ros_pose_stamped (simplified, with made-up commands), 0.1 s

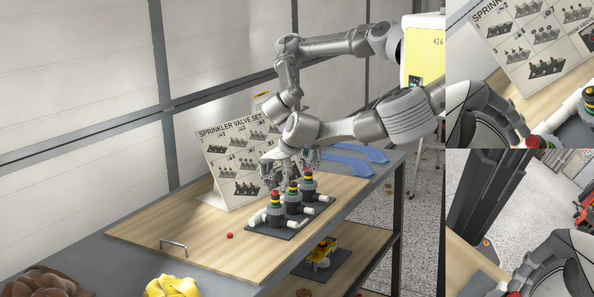R 384 -260 142, 0 0 -100, -60 80 0, 11, tips 16 35 134, 25 62 135, 7 62 135, -11 46 60. L 571 -123 159, 0 0 -100, -42 91 0, 25, tips 15 -30 134, 26 -71 135, 7 -71 135, -11 -43 69. Base. Camera 1190 1161 741, -32 -90 -30, -93 35 -7
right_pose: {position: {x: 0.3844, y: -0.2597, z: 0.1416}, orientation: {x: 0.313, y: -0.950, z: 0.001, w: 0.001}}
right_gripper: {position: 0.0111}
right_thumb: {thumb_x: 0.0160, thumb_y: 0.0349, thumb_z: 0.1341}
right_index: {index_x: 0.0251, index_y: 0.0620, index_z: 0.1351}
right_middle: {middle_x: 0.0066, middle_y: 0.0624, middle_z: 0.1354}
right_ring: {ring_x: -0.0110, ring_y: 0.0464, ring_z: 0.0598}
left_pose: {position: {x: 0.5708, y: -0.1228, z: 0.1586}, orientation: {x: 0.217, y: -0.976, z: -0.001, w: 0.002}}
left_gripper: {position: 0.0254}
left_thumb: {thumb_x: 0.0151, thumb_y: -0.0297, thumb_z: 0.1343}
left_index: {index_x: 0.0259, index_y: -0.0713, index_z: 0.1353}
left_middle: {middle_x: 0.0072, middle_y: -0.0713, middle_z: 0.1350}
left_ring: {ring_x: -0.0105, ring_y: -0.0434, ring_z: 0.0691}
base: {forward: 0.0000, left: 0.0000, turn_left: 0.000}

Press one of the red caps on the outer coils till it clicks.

right_pose: {position: {x: 0.3845, y: -0.2593, z: 0.1405}, orientation: {x: 0.313, y: -0.950, z: 0.001, w: 0.000}}
right_gripper: {position: 0.0000}
right_thumb: {thumb_x: 0.0150, thumb_y: 0.0450, thumb_z: 0.1312}
right_index: {index_x: 0.0248, index_y: 0.0580, index_z: 0.1338}
right_middle: {middle_x: 0.0068, middle_y: 0.0573, middle_z: 0.1334}
right_ring: {ring_x: -0.0109, ring_y: 0.0459, ring_z: 0.0606}
left_pose: {position: {x: 0.5704, y: -0.1154, z: 0.1582}, orientation: {x: 0.217, y: -0.976, z: -0.002, w: 0.003}}
left_gripper: {position: 0.0257}
left_thumb: {thumb_x: 0.0153, thumb_y: -0.0300, thumb_z: 0.1343}
left_index: {index_x: 0.0260, index_y: -0.0710, index_z: 0.1353}
left_middle: {middle_x: 0.0072, middle_y: -0.0710, middle_z: 0.1350}
left_ring: {ring_x: -0.0106, ring_y: -0.0434, ring_z: 0.0704}
base: {forward: -0.0001, left: 0.0000, turn_left: 0.000}
